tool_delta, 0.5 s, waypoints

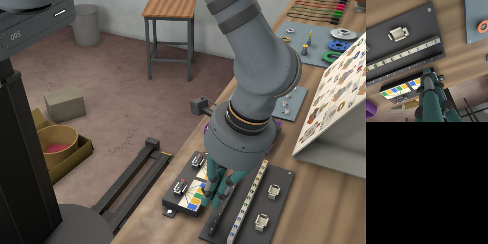R 49 542 493, -21 97 10, -8 9 -99, 7. Camera 1391, 0 60 80, 100 1 0

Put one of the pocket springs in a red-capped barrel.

R511548503501497484502
